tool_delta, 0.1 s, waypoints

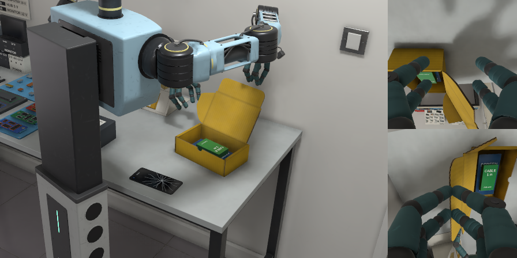R 244 729 1633, -8 99 -9, -64 -12 -76, 0, tips 19 -6 131, 19 7 131, -19 5 130, -19 -8 131. L 23 869 1718, 41 85 -34, 64 0 77, 59, tips 19 38 131, 19 -38 131, -19 -38 131, -19 38 131. Base. Camera 986, 2 50 87, 100 -5 0

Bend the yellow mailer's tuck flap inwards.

R501499515501500501500t500502499i500496498m500497498r500503498 L499500501500500500501t500500500i500500500m500500500r500500500 B500500500
